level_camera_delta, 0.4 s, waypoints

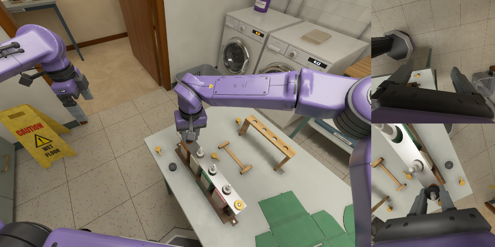R 15 483 326, 0 100 0, -98 0 -18, 32. L -342 394 389, 0 100 0, -18 0 98, 93. Base. Camera 650, 0 78 63, 100 0 0

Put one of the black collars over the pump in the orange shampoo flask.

R500502500500461500490 L500500500 B500500500
